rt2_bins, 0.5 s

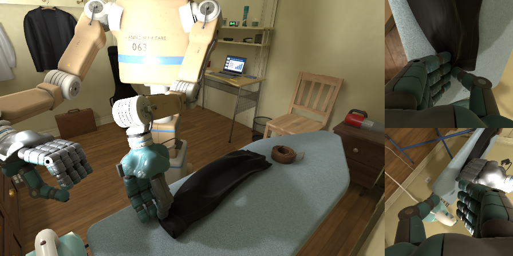R 653 -87 984, 12 81 -57, -23 59 78, 45, tips 0 -37 180, 43 33 183, 14 33 183, -14 33 183, -43 33 183. L 636 145 912, 23 24 -94, 67 66 33, 0, tips 0 19 179, 43 -6 183, 14 -6 183, -14 -6 183, -43 -6 183. Camera 1027 275 1359, -89 -9 -45, -11 99 1

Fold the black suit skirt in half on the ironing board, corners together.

0 128 128 128 128 128 128 183 128 128 128 128 128 128 128 128 128 128 128 128 128 128 128 131 131 152 128 128 128 255 128 128 128 128 128 128 128 128 128 128 128 128 128 128 128
